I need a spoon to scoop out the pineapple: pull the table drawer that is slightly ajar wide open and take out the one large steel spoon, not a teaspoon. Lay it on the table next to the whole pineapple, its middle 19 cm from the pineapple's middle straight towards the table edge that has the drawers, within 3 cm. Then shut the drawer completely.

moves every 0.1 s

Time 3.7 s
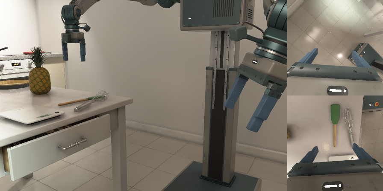C511 R418519550500600500583500444110e443422627 L551537377464593509496489599110e613514447

R502498501500500500460 L501499500
R505500497497499502460
R510503490493497504460
R515506481488495506460
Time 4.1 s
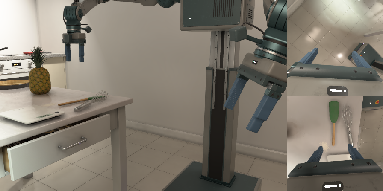C511 R420520547497600495584500445070e444426629 L551538376464593509496489599110e613514447

R518509473484494508460e510562525 L502498501
R517509471484495508460e515582524
R513509473487497507460
R509508476491498506460
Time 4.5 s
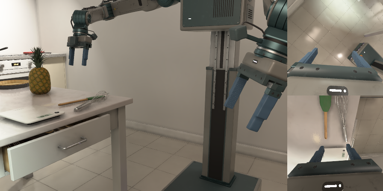C511 R424523538489597478587498450070e448451637 L551537377464593509496489599110e613514447

R508509477493499506500
R508508478493499506466
R509510474494500506500
R510513467495500506500
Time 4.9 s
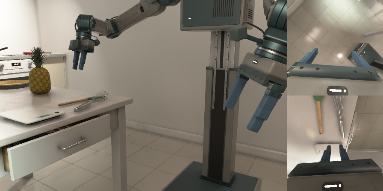C511 R427527529483594470587500451026e455477635 L551537377464593509496489599110e613514447

R512516460496501507500
R512517454497502507500
R514518450499503507500
R515519446501504506500
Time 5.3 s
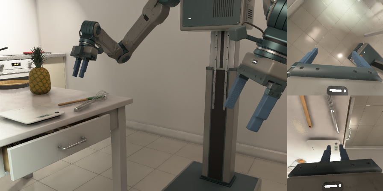C511 R431534513475591468586505449026e469512615 L551537377464593509496489599110e613514447

R516520443503504505500
R516520442504504505500
R516521442505504504500
R514524444508505503500
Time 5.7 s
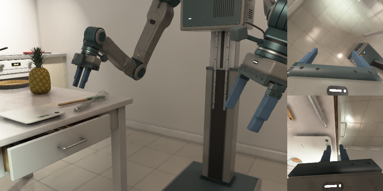C511 R436542492469591474583512446026e489532581 L551537376464593509496489599110e613514447

R512528446511505501500
R510534451515505499500
R507539458518505498500
R504543467520505496500
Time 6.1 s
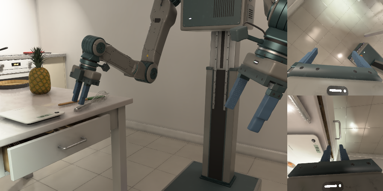C511 R439554474470595493580521444026e503532552 L551537376464593509496489599110e613514447

R501544474521505495500
R500543482521505495500
R500541487521504495500
R502535492520504496500
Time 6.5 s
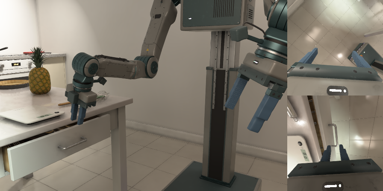C511 R439570467477595520578530446026e503524534 L551537376464593509496489599110e613514447

R504528495518503496500
R504518499513502498500
hold
R501502502
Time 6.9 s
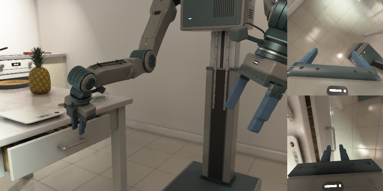C511 R440576466480592534578536449026e500517524 L551538376464593509496489599110e613514447

hold
hold
hold
hold
R500498501
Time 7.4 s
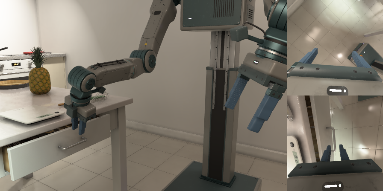C511 R440577466480592534578536449026e500517524 L551537376464593509496489599110e613514447

R500497502
hold
hold
hold
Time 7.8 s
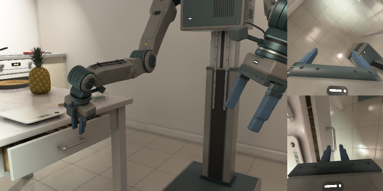C511 R440576466480592534578536449026e500517524 L551537376464593509496489599110e613514447

R498508505
R495518509
R492530514
R491535515
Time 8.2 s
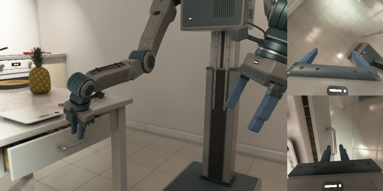C511 R438584469480592534578536449026e499518526 L551537376464593509496489599110e613514447

R492532514
R494525512
R496519509
R498515507
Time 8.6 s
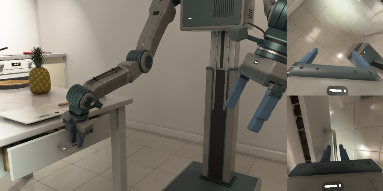C511 R436593473480592534578536449026e497517527 L551537376464593509496489599110e613514447

R499509505
hold
R500500502
R500499501500500500474
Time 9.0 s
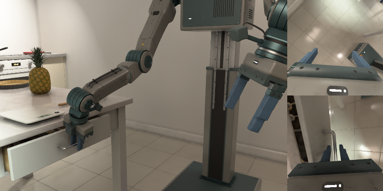C511 R436595474480592534578536449026e496517527 L551537376464593509496489599110e613514447

hold
hold
hold
hold
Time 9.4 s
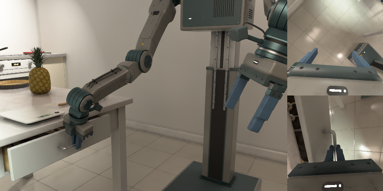C511 R436595474480592534578536449010e496517527 L551537376464593509496489599110e613514447

hold
R502498500
R511498494499500498500
R522499487498500497500
R535499478497500495500
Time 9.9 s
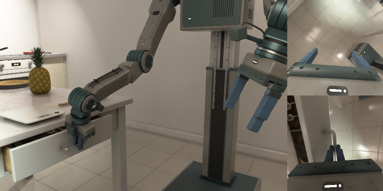C511 R439595471482593533578534448010e497517526 L551537377464593509496489599110e613514447

R544499472496500495500
R550499468496500494500
R553499466496500493500
R554499466496500493500
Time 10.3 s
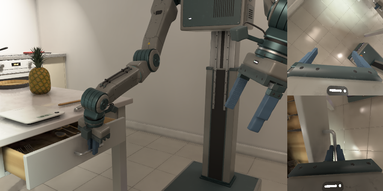C511 R456595460488595529580526447010e504516521 L551537376464593509496489599110e613514447

R553499467495500493500
R553499467495500493500
R553499467495500493500
R552499468496500493500
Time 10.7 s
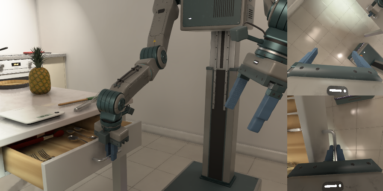C511 R475595447496597523582517446010e511513515 L551537376464593509496489599110e613514447

R550499470496500494500
R543499474497500494500
R536499480497500495500
R522499489
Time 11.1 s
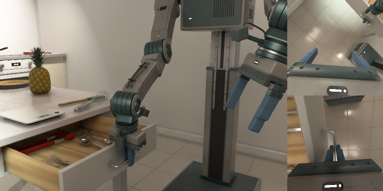C511 R489595438501598520583510445010e516507507 L551538376464593509496489599110e613514447

hold
hold
hold
R500499503500500499511
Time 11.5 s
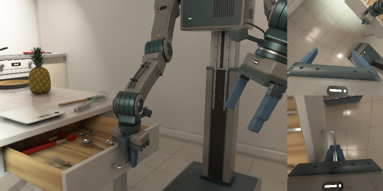C511 R491595437502598519583509445010e516506506 L551537376464593509496489599110e613514447

hold
hold
hold
hold
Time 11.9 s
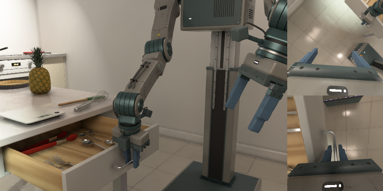C511 R491596437502598520583509445021e516506506 L551537376464593509496489599110e614514447

hold
R499495502
R499484500
R500469496500499500500
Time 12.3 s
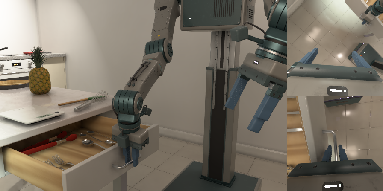C511 R490593437503598520583509445021e516507507 L551538376464593509496489599110e613514447

R502456491501493498500
R503450488503485497500
R500451489504480497500
R494457494504478498500
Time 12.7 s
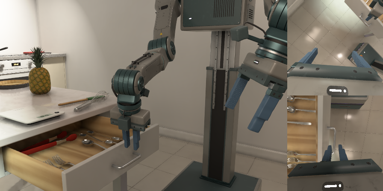C511 R491576432502597523592508461021e519505505 L551537376464593509496489599110e613514447

R485468502504478500500
R477478508503478502509
R471488514503478503500
R467494519503478504500
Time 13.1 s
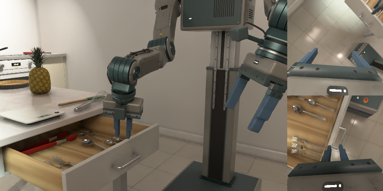C511 R483569435493596526599510488030e519505505 L551537376464593509496489599110e613514447

R466498522504478505500
R467500525504479505500
R470501528504479504500
R472502531505478503500
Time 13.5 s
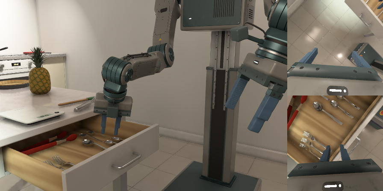C511 R471570443481594527598515515030e518512511 L551538376464593509496489599110e613514447

R474504534506478502500
R476506536507478501500
R478507539507479501500
R480507540508479500500
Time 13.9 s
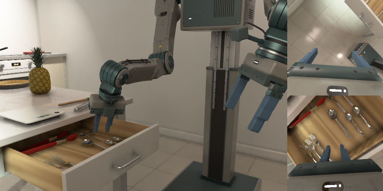C511 R463572456472592528590514541030e520520520 L551537376464593509496489599110e613514447

R484506541508479500500
R487504541509479499500
R489503541510480499500
R491501540510480499500
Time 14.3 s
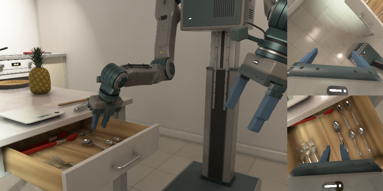C511 R458574470466589530576507564030e522527531 L551537376464593509496489599110e613514447

R493501537509482499500
R495500533508485499500
R497500522506490500500
hold
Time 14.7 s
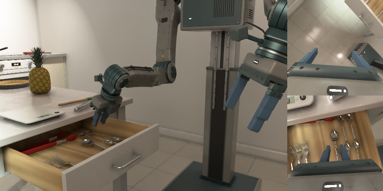C511 R456574480462587532564500577030e525532540 L551537377464593509496489599110e613514447

hold
R500499501
hold
R500500501
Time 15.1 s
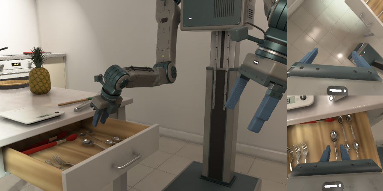C511 R456574480461586532564500577030e525533540 L551538376464593509496489599110e613514447

R499511501
R499524501500501500500
R498539502
R497546502499501499500
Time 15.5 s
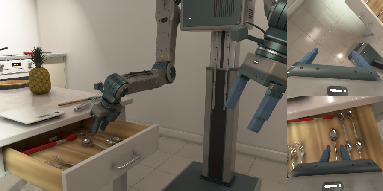C511 R456584481461586533564500576030e524532540 L551537376464593509496489599110e613514447

R498544502499501499500
R499535502
R500525501
R500517501
